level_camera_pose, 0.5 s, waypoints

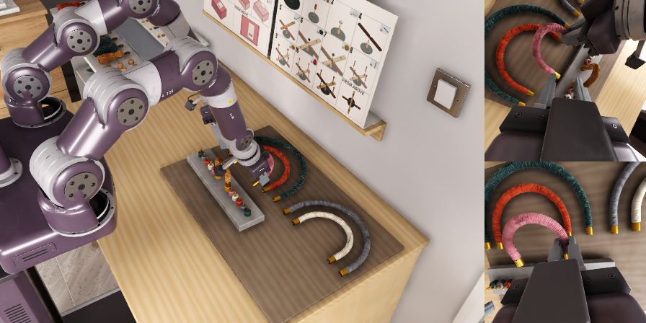R 57 902 924, 31 91 27, 55 6 -83, 15. L -36 837 1004, 32 84 -43, -60 -17 -78, 36. Base. Camera 973, 0 67 74, 100 0 0
R514726481531591527555506417015 L491709501532584457440483422036 B500500500

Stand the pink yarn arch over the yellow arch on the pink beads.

R513722472554573542556505418000 L504706500508584447454456423036
